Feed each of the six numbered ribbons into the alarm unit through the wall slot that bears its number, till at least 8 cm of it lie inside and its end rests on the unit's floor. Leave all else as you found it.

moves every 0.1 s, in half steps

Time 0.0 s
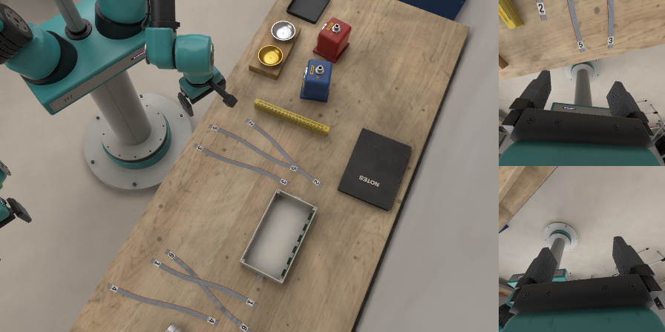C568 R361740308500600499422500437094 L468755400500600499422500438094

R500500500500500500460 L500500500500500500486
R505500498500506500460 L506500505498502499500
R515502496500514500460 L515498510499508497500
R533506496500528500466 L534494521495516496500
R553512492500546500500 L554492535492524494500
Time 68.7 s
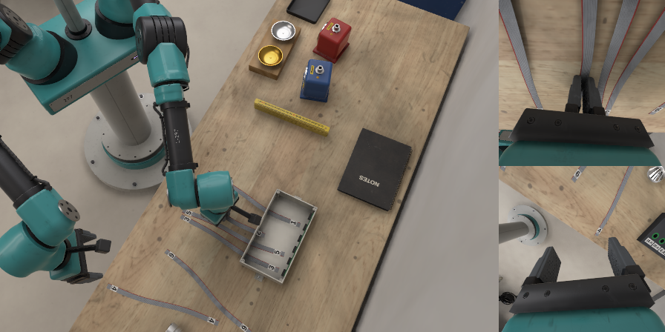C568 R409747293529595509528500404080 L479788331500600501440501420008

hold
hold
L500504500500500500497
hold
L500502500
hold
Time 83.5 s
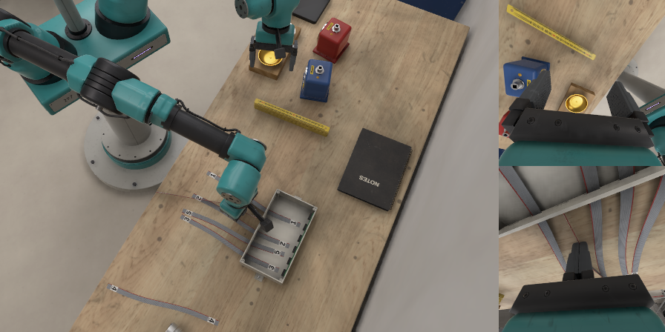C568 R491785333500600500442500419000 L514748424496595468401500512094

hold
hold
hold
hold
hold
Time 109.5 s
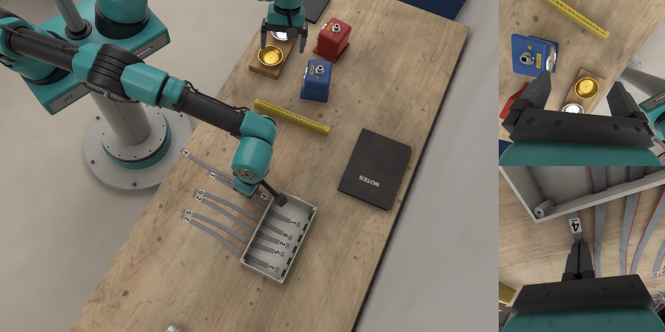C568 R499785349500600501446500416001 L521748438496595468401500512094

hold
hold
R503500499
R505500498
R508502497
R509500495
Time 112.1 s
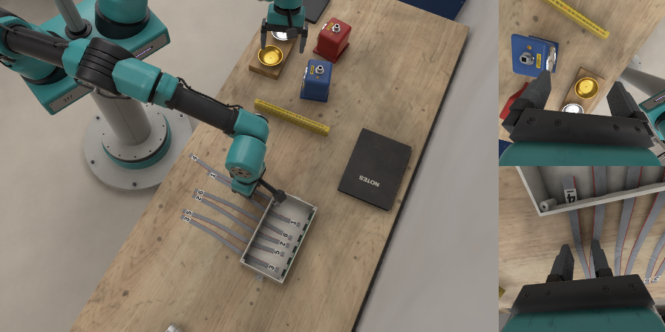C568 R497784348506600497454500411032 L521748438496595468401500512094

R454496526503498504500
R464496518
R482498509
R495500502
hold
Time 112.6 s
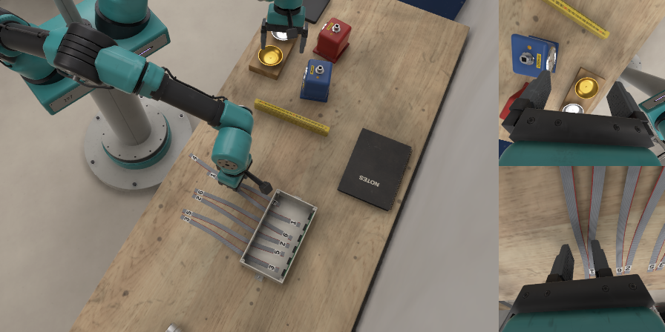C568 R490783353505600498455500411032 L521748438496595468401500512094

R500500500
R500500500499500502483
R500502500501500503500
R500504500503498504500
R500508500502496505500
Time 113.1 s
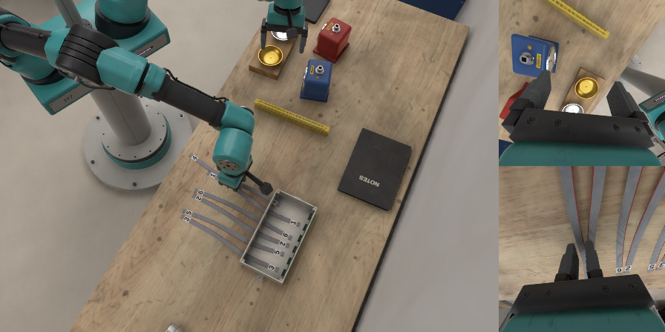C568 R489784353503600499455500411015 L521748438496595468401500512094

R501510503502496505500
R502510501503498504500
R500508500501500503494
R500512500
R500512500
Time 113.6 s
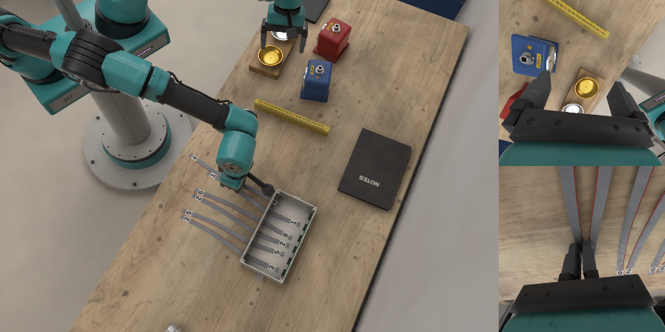C568 R490787353500600500457500410007 L521748438496595468401500512094

R500508500
hold
hold
R500502500502500501497
hold
hold
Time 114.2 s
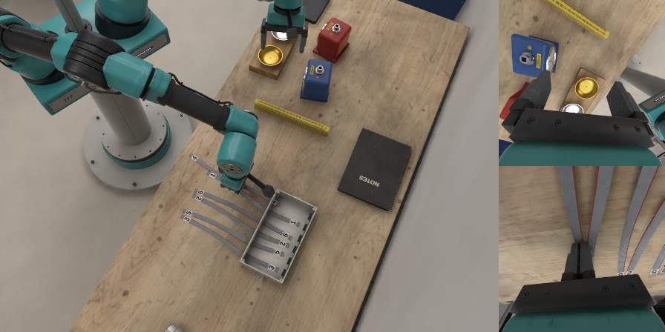C568 R490787353499600501457500410001 L521748438496595468401500512094

hold
hold
R505500498499498497500
R510496494499496497500
R522496486497494496500
R532496480496492494500
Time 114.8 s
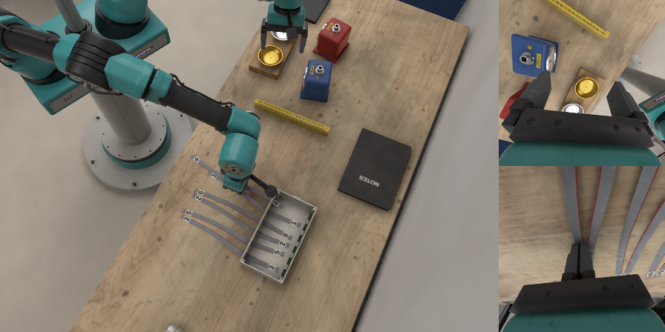C568 R492787351501600499459500409001 L521748438496595468401500512094

R536496477497490492500
R537498476497490492500
R538500476497490492500
R538500476497490492500
R529500483498494495500
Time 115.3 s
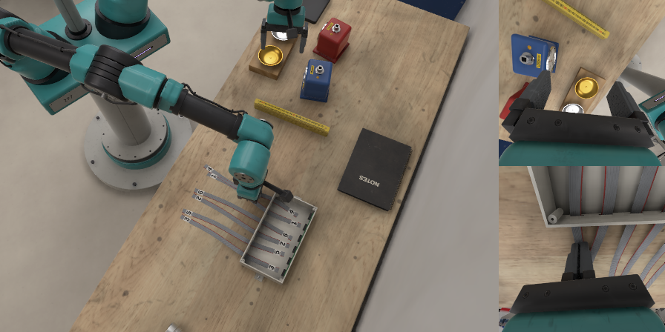C568 R502786345508600497468500405001 L521748438496595468401500512094

R516500490499496497500
R507500495
hold
hold
R500498500
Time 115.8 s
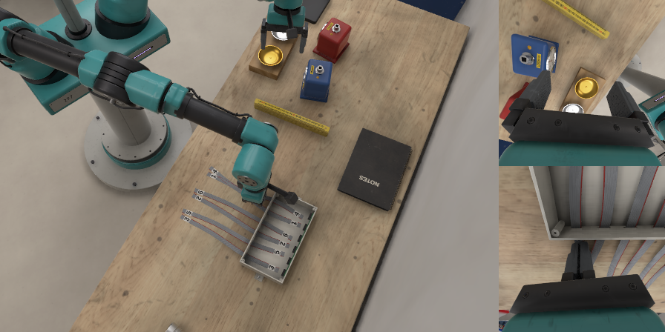C568 R504786343510599497470500405001 L521748438496595468401500512094

hold
hold
hold
R500500500501500498515
hold
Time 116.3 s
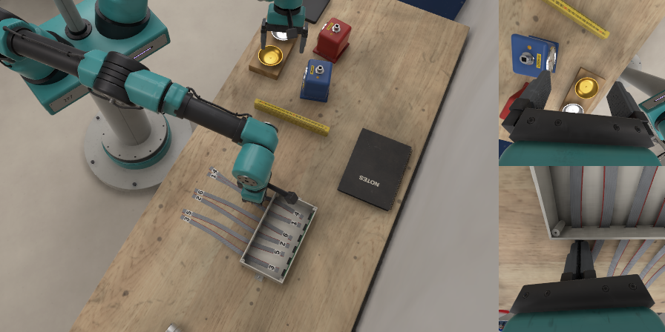C568 R504786343510599497470500405007 L521748438496595468401500512094

hold
hold
R500496500
R497484501
R488464501499500502540
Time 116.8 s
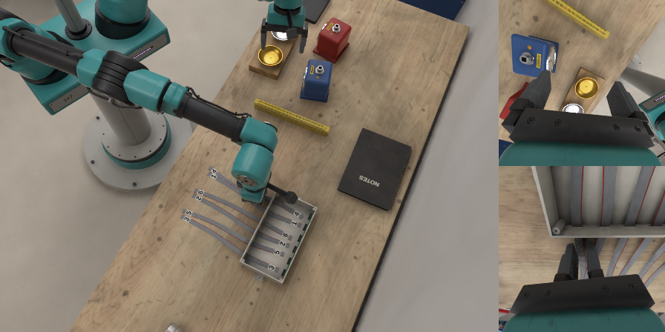C568 R504785343510599497470501405016 L521748438496595468401500512094

R477442502499500502540
R459428498500500500540
R434426490502500501540
R414436480503500504540
R403446475502500505540
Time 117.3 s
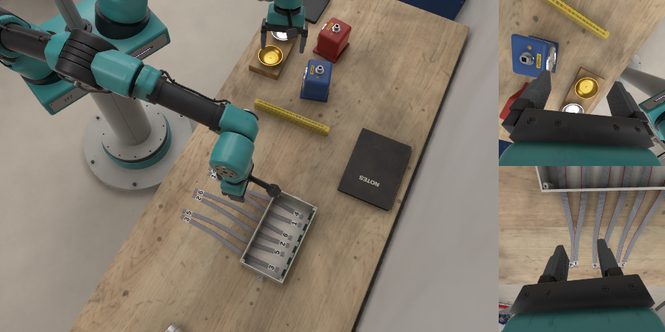C568 R490767341509600498470501405053 L521748438496595468401500512094

R398454472502500505540
R399460470502500505532
R399462470502500505500
R395464469502500505500
R397464469502500505500
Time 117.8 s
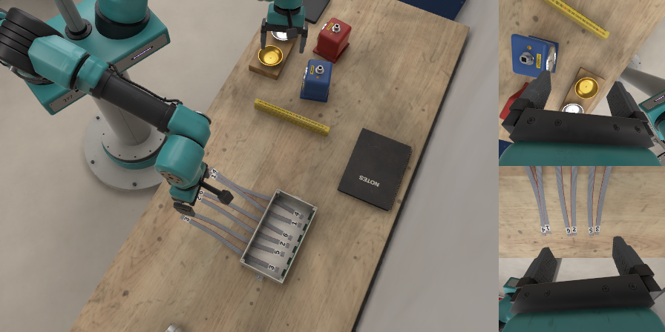C568 R461756334505600499470500405094 L521748438496595468401500512094

R395464469501500507500
R405468471501500507500
R420474476
R444482483501500503500
R463486489501500503500
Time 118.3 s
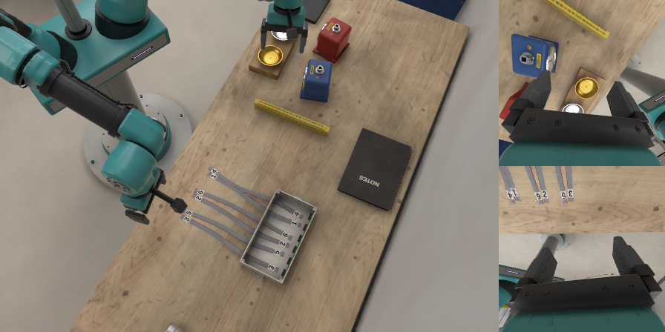C568 R438748327501600500470500405094 L521748438496595468401500512094

R480494495
R492498498
R498500499
hold
hold
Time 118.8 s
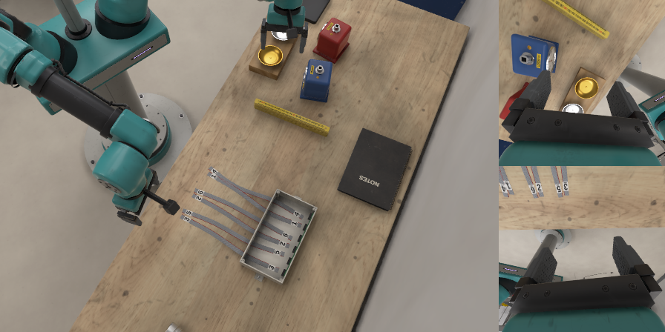C568 R435747327500600500470500405094 L521748438496595468401500512094

hold
hold
hold
hold
hold
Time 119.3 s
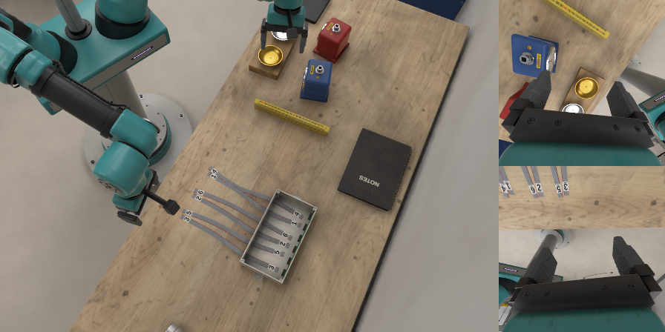C568 R435747327500600500470500405094 L521748438496595468401500512094

done
